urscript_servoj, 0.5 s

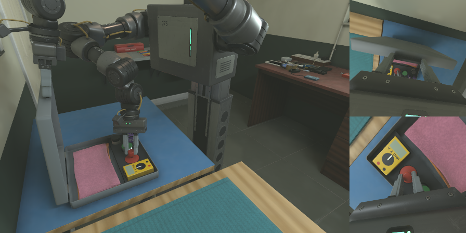R joints 88 -5 -111 105 -63 -23 -26, 425 66 853, 22 21 -95, 69 -72 0, 22. L joints 123 -6 -117 72 -64 29 -25, 606 -17 1126, 22 -6 -97, -28 -96 0, 70. Torso joints 746. Base. Camera 721 606 1329, -60 -63 -49, -72 69 0
servoj([1.5398, -0.0882, -1.9352, 1.8399, -1.0946, -0.4095, -0.4610]) # right
rq_move(204) # right
servoj([2.1515, -0.1085, -2.0455, 1.2586, -1.1148, 0.5066, -0.4407]) # left
rq_move(94) # left
set_torso([0.746])
set_base([0.000, 0.000, 0.0000])

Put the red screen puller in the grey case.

servoj([1.5171, -0.0877, -1.9496, 1.8221, -1.0784, -0.4272, -0.4828]) # right
rq_move(254) # right
servoj([2.1506, -0.1075, -2.0446, 1.2615, -1.1121, 0.4996, -0.4379]) # left
rq_move(116) # left
set_base([0.000, 0.000, -0.0002])
